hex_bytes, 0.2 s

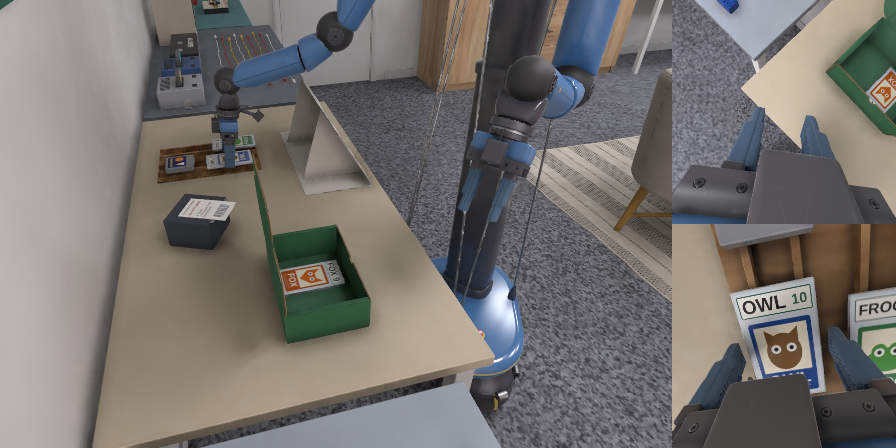R -331 655 1265, -13 99 -4, -26 0 96, 94. L 238 453 667, -32 86 -39, -78 0 63, 42. Base. Camera 1492, -1 58 81, 100 1 0

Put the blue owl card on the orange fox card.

7F980283B8008008000008008008008008008008CE800800800
